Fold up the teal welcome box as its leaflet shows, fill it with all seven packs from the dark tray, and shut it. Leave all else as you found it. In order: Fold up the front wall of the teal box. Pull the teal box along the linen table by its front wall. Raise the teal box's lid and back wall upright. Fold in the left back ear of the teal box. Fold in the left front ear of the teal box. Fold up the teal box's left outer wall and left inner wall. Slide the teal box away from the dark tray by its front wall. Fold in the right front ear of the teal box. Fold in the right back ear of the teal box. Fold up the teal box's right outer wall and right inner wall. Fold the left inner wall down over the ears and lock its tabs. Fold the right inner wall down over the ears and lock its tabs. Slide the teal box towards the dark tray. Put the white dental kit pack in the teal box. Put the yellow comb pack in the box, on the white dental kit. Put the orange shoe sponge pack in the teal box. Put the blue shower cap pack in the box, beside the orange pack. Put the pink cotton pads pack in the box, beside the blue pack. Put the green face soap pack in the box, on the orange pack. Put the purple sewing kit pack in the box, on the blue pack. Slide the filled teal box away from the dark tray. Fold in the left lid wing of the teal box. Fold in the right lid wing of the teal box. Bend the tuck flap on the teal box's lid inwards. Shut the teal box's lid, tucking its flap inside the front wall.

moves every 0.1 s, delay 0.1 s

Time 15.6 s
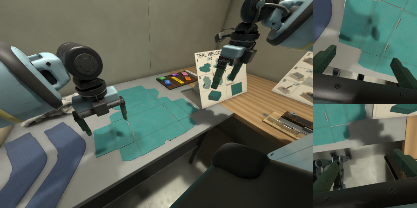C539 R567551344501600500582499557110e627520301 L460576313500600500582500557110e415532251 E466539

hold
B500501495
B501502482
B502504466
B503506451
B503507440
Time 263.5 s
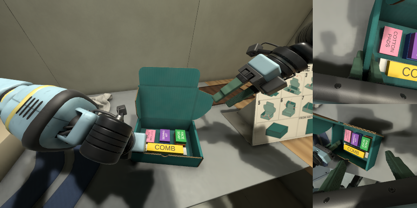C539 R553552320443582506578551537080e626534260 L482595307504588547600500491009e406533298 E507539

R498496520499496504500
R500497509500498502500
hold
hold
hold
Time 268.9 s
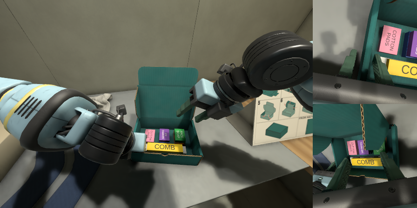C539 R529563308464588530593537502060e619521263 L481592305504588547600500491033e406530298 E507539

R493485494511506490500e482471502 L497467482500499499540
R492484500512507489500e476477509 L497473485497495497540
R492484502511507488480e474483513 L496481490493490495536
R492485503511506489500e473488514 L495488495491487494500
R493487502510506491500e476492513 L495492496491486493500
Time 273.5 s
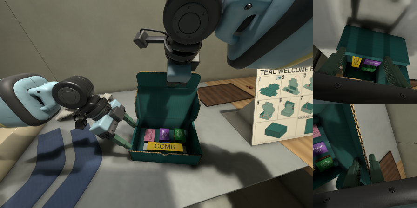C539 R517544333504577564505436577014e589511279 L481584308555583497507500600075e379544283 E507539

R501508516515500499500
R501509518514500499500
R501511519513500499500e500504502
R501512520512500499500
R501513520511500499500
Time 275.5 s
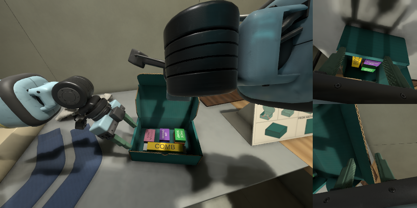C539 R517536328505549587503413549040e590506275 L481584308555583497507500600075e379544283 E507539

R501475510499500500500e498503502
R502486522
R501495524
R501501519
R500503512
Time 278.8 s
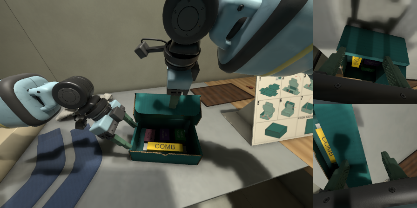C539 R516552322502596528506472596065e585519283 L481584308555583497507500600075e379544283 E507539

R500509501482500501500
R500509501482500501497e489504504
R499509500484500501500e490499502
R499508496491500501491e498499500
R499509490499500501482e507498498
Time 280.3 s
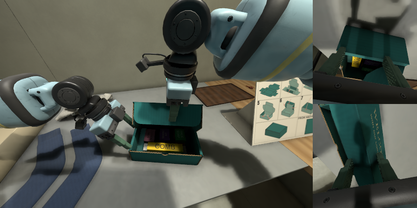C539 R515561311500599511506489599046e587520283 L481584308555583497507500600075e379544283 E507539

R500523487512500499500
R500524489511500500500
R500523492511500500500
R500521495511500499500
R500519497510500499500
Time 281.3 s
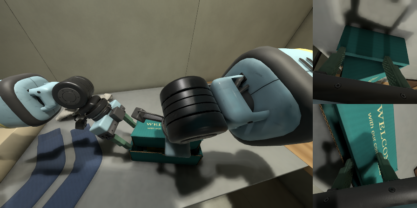C539 R515578302502590543506457590047e590522283 L481585308555583497507499600075e380544283 E507539

R500509499495500500500e500509503
R500509500493500500497e502507502
R500508500492500501514e501506501
R500507498489500501500e501506501
R500505497487500501500
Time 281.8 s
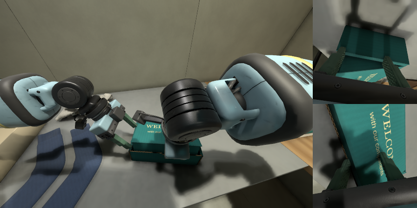C539 R515581300502595531506469595065e591525283 L481584308555583497507499600075e379544283 E507539

R500504496486500501500
R500503495485500501505
R500505494485500501500
R500508495486500501500
R500509497490500500500
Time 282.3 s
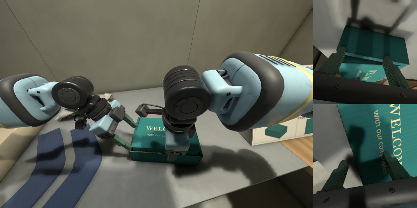C539 R515583296500600506507494600071e591530285 L481584308555583497507499600075e379544283 E507539

R500509499495500500500
R500508500497500500500
R500508501497500500500
R500506501
hold
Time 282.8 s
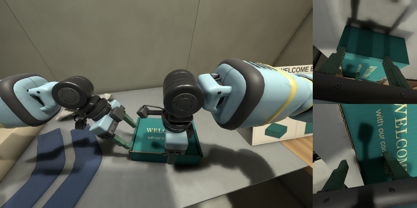C539 R515585296500600501507499600070e591532285 L481584308555583497507499600075e379544283 E507539

hold
R500494501 L501509500
R501482501498500500539 L499497500500500504534
R508469501 L493483498
R517462500e516479489 L484469494500500501500
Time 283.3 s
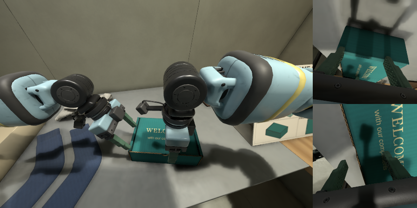C539 R516578295500600500507500600087e592529283 L480581307553585496507500600094e379542282 E507539

R526461500 L472466489
R530465500 L464468488
R526475500500500500500 L462471488
R518483500 L464473488
R509492500 L473480491
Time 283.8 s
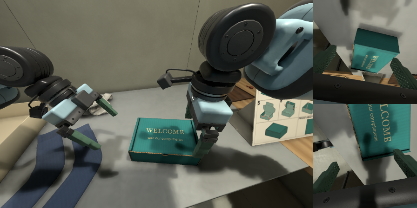C539 R528563295500600500507500600110e601523277 L464566302553585497506500600109e370539271 E507539

L482487494
L491494497
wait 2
R500500500
hold
R500500499
R500499498
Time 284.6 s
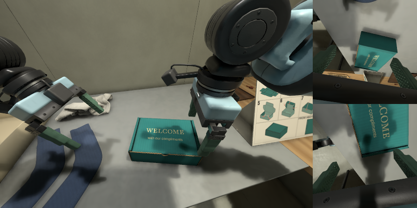C539 R530561295500600500507500600110e603522276 L457561299553585496507500600109e366539264 E507539

hold
hold
hold
hold
hold
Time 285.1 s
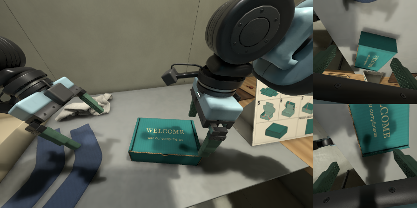C539 R530561295500600500507500600110e603522276 L457561299553585496507500600109e366539264 E507539

hold
hold
hold
hold
hold
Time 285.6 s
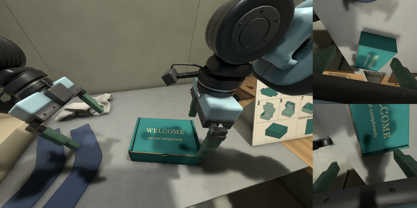C539 R530561295500600500507500600110e603522276 L457561299553585496507500600109e366539264 E507539

done
